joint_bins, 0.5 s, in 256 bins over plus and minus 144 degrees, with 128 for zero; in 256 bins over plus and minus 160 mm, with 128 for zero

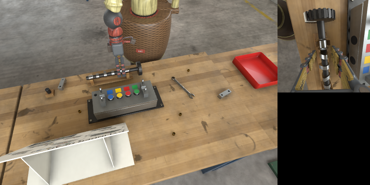R joints 15 -1 54 109 33 11 23, 436 -79 58, 17 6 -98, 93 32 18, 48. Torso joints 253. Base. Camera 1027 107 705, -57 -8 -82, -14 99 -1

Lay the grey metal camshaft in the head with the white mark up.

128 128 128 128 128 128 128 23 128 128 128 128
